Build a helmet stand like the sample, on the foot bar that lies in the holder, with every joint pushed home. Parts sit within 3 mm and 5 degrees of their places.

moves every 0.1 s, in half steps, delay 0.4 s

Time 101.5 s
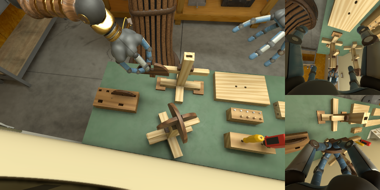C565 R492621341549587490547464420014t500482678i517498677m498516678r483502677e368576403 L613633367443582490569541440196t500610679i610500678m500390678r391500679e661592477

R591458537502500500500e569478447
R591462537e575476449
R583470535e571480457
R554494523500500498500e548498475
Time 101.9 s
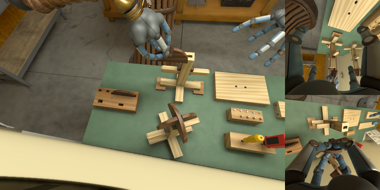C565 R511609348549587490547464419014t500482678i517498677m498516678r483502677e379569392 L613633367443582490569541440196t500610679i610500678m500390678r391500679e661592477

R522520512e522516494
R502520506e506516502
R496506504
hold
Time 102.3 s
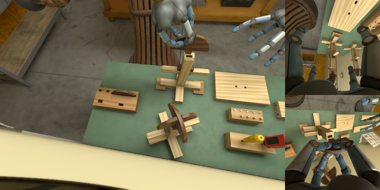C565 R531602355548587491547465419014t500482678i517498677m498516678r483502677e394563380 L614633367443582490569541440196t500610679i610500678m500390678r391500679e661592477

hold
R500506502500500502500
R498514500t499510495i489510494m510489494r510490494
R496516500
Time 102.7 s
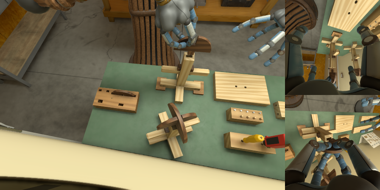C565 R532605356549587491547465419014t500482678i517498677m498516678r483502677e397565380 L613633367443582490569541440196t500610679i610500678m500390678r391500679e661592477

R496514502500500500500
R496512502
R498510502
hold
